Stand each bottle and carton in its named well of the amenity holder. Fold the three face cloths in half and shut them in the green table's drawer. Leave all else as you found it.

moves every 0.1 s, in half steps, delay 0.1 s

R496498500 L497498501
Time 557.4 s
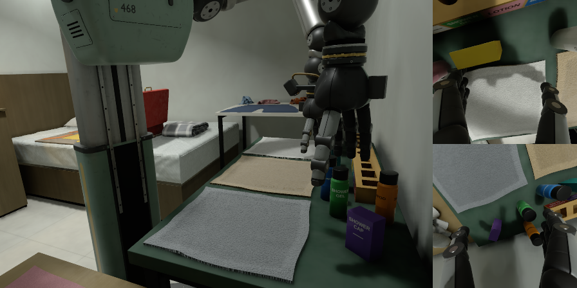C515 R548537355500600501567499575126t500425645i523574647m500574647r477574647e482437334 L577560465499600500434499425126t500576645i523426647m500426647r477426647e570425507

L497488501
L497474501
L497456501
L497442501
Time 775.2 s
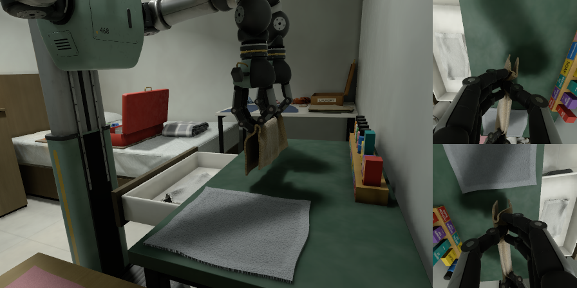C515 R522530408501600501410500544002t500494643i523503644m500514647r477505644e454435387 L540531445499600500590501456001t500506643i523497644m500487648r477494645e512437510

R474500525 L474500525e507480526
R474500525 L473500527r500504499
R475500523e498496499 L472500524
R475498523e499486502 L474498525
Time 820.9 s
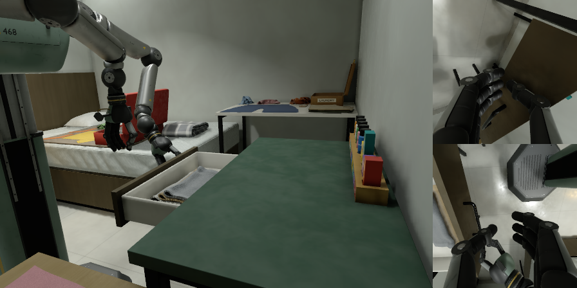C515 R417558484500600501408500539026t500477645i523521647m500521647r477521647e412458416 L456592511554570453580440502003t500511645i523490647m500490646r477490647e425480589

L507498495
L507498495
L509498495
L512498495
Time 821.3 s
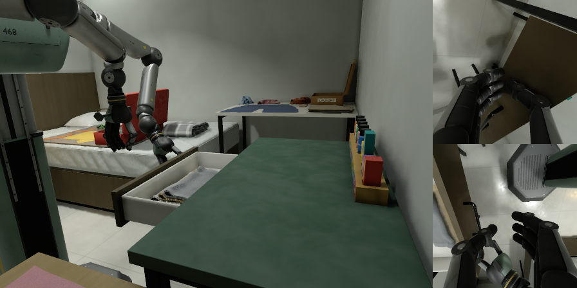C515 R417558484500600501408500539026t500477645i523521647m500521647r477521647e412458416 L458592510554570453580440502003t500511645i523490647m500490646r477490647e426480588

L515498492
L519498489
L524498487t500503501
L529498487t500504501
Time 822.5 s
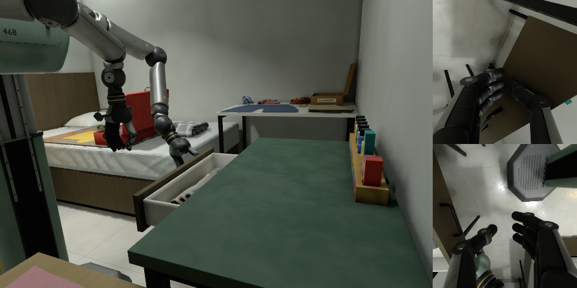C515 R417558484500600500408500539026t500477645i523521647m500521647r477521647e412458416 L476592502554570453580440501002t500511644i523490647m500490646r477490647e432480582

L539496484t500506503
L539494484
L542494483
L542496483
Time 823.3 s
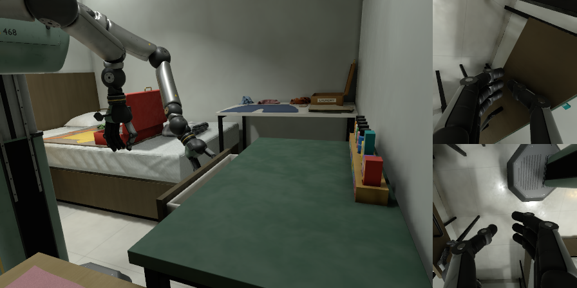C515 R417558484500600500408500539026t500477645i523521647m500521647r477521647e412458416 L493592495554570453580440501004t500512646i523490647m500490646r477490647e438481575

L539496484
L541496485
L537496485
L532496485
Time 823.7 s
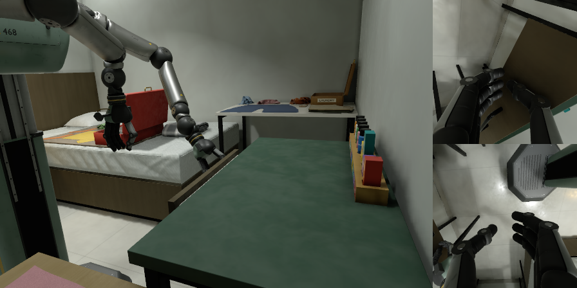C515 R417558484500600500408500539026t500477645i523521647m500521647r477521647e412458416 L501592492554570453580440501003t500512645i523490647m500490646r477490647e440482570

L529496487t500504501
L525494490
L522496491
L518496491
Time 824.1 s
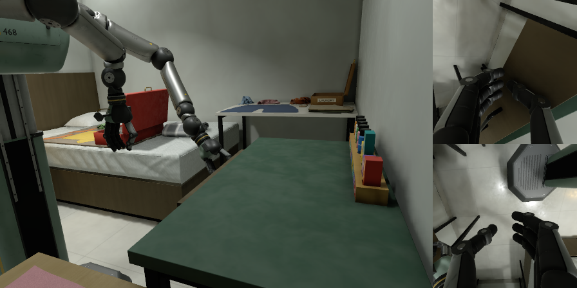C515 R417558484500600501408500539026t500477645i523521647m500521647r477521647e412458416 L507592489553570453580440501003t500512645i523490647m500490646r477490647e442483567

L512496495
hold
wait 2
L501496498
L506496496
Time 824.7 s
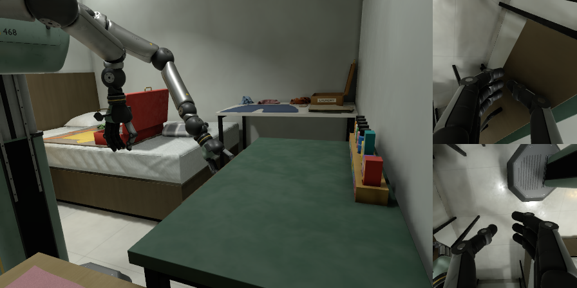C515 R417558484500600500408500539026t500477645i523521647m500521647r477521647e412458416 L509592488554570453580440501004t500512645i523490647m500490646r477490647e443483565

L509496495
L510496494
L510496494
L510496494
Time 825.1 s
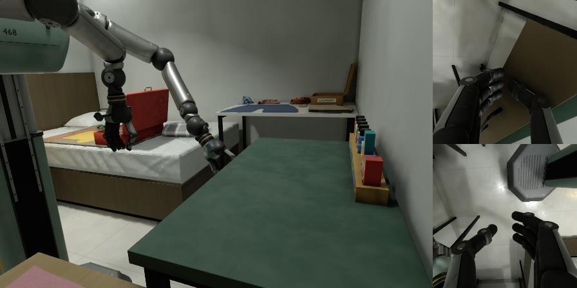C515 R417558484500600500408500539026t500477645i523521647m500521647r477521647e412458416 L510592488554570453580440501004t500512645i523490647m500490646r477490647e443483564

L509496495
L509496495t500503502
L511496496
L511496496
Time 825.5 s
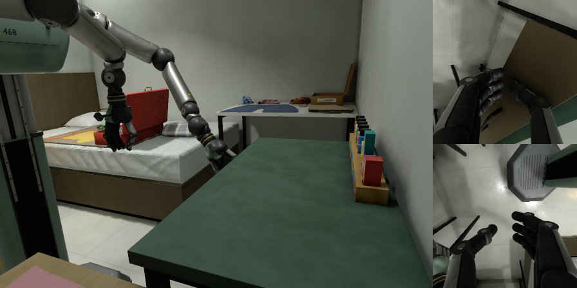C515 R417558484500600500408500539026t500477645i523521647m500521647r477521647e412458416 L512592487554570453580440501004t500512645i523490647m500490646r477490647e444484563

L509496495
L510496494
L510496494
L509496495t500504501
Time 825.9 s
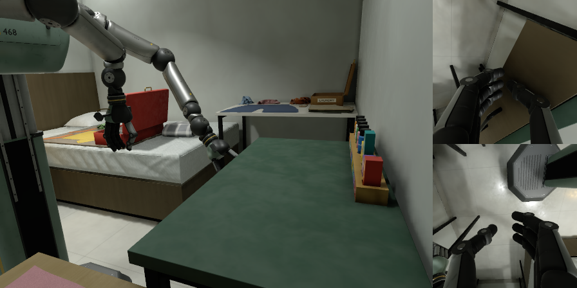C515 R417558484500600500408500539026t500477645i523521647m500521647r477521647e412458416 L514592486554570453580440501003t500511645i523490647m500490646r477490647e444484562

L507496495
L509496495
L509496495
L509496495
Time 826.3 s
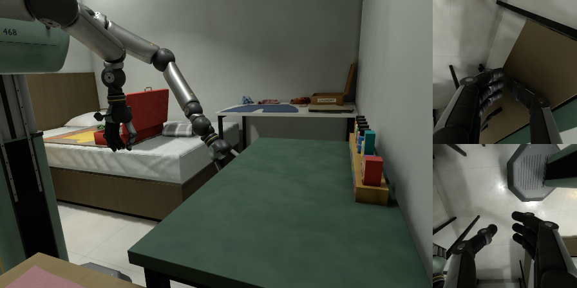C515 R417558484500600500408500539026t500477645i523521647m500521647r477521647e412458416 L516592485554570453580440501003t500511645i523490647m500490646r477490647e445484560

L510496494
L510496494
L510496494t500506502
L498498499
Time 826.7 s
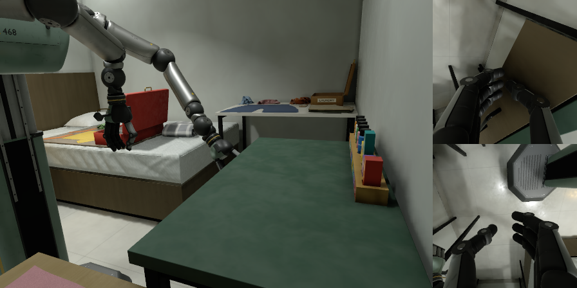C515 R416558484500600500408500539026t500477645i523521647m500521647r477521647e412458416 L517592485554570453580440501001t500509644i523490647m500490646r477490647e445484559

hold
Lt500507502
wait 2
Lt500506502
hold
L498496499
L493496501t500507502i500499500m500499500r500499500
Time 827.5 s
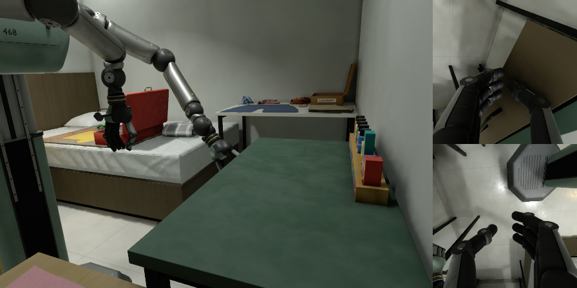C515 R417558484500600500408500539026t500477645i523521647m500521647r477521647e412458416 L517592485554570453580440501003t500512645i523490647m500490646r477490647e445485559

L484496505t500510502i500496500m500496500r500496500
L476496508t500507502i500499500m500499500r500499500
L467492513t500503500i500496500m500496500r500496500
Ri500501500m500501500r500501500 L462484515t500497499i500499500m500498500r500499500
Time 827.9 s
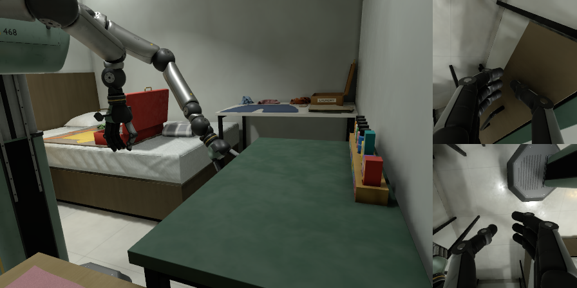C515 R417558484500600501408500539026t500477645i523521647m500521647r477521647e412458416 L514592486554570453580440501013t500519646i523488647m500488646r477488647e444484562

Rt500496500i500504500m500504500r500504500 L459478515t500499498i500495500m500495500r500496500
Rt500499500i500501500m500501500r500501500 L456476516t500497499i500499500m500499500r500499500
Rt500496500i500503500m500503500r500503500 L454476517t500501499i500496500m500496500r500496500
Rt500499500i500501500m500501500r500501500 L450476520t500500499i500499500m500499500r500499500
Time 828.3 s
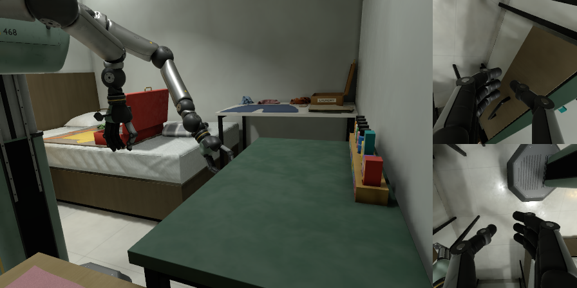C515 R417558484500600501408500539030t500475645i523523647m500523647r477523647e412458416 L506588490554570453580440502015t500518645i523485647m500485646r477485647e441480570

Rt500496500i500504500m500504500r500504500 L453476519t500504500i500496500m500496500r500496500
Rt500499500i500501500m500501500r500501500 L454476517t500501500i500499500m500499500r500499500
Rt500496500i500503500m500503500r500503500 L454478517t500504500i500496500m500496500r500496500
Rt500499500i500501500m500501500r500501500 L454478517t500501500i500499500m500499500r500499500
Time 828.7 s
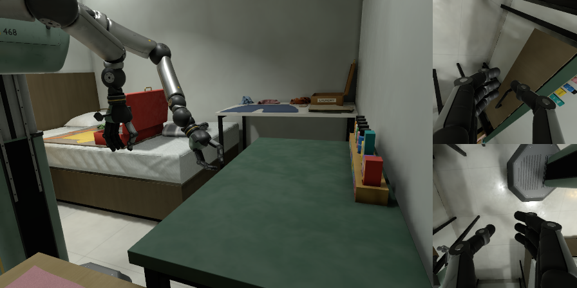C515 R417558484500600501408500539035t500473645i523526647m500526647r477526647e412458416 L495583494554570454580440501019t500519645i523482647m500482647r477482647e437476578

Rt500496500i500504500m500504500r500504500 L458480517t500504500i500496500m500496500r500496500
Rt500494500i500506500m500506500r500506500 L464482514t500507500i500494500m500494500r500494500e490482520
Rt500491500i500509500m500509500r500509500 L468482511t500510500i500490500m500491500r500490500
Rt500489500i500511500m500511500r500511500 L472484511t500511500i500489500m500489500r500489500
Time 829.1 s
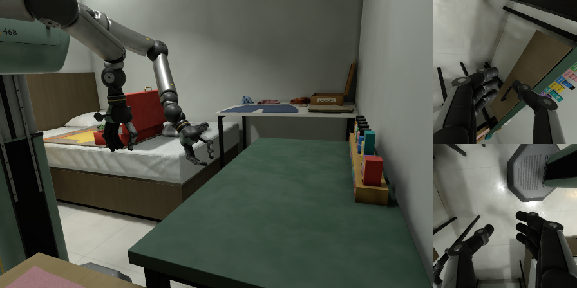C515 R417558484500600500408500539041t500470645i523529647m500529647r477529647e412459416 L486579498554570453580440501026t500523645i523479647m500479647r477479647e434473584

Rt500487500i500512500m500512500r500512500 L473488509t500512500i500488500m500488500r500488500
Rt500487500i500512500m500512500r500512500 L479490507t500512500i500488500m500488500r500488500
Rt500489500i500510500m500510500r500510500 L487492505t500513500i500488500m500488500r500488500
L493496501t500513500i500488500m500488500r500488500
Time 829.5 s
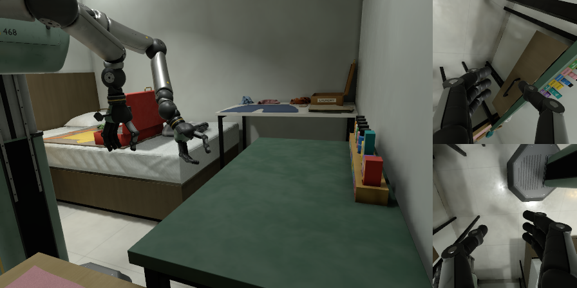C515 R417558484500600500408500539067t500457645i523542647m500542647r477542647e412458416 L481576500554570453580440501051t500535645i523466647m500466647r477466647e431471588

Lt500511500i500490500m500490500r500490500
Lt500508500m500493500
hold
hold
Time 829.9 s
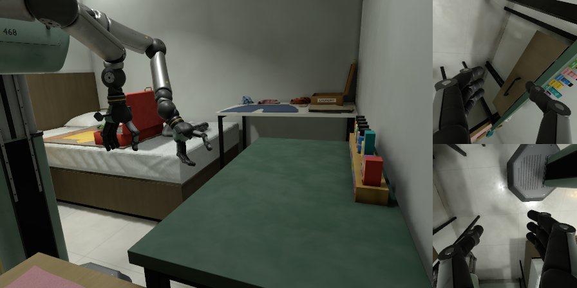C515 R417558484500600501408500539079t500451645i523548647m500548647r477548647e412458416 L481576500554570453580440501076t500547645i523454647m500454647r477454647e431470588

hold
hold
hold
hold
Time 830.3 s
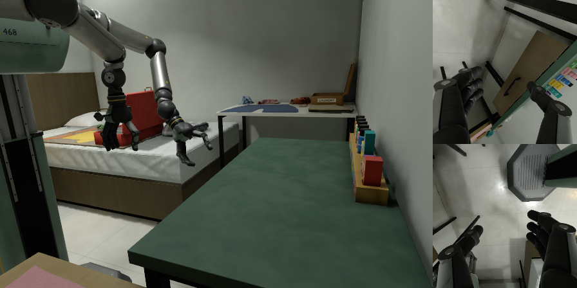C515 R417558484500600500408500539079t500451645i523548647m500548647r477548647e412458416 L481576500554570453580440501079t500549645i523453647m500452647r477453647e431470588

hold
hold
hold
hold
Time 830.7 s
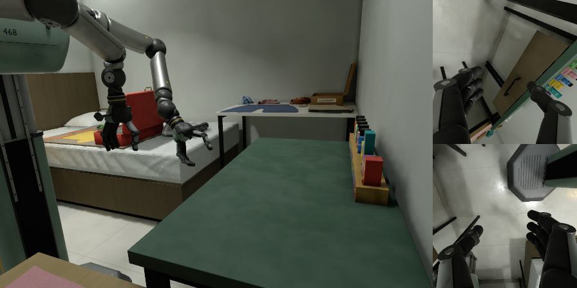C515 R417558484500600501408500539079t500451645i523548647m500548647r477548647e412458416 L481576500554570453580440501079t500549645i523453647m500452647r477453647e431470588

done
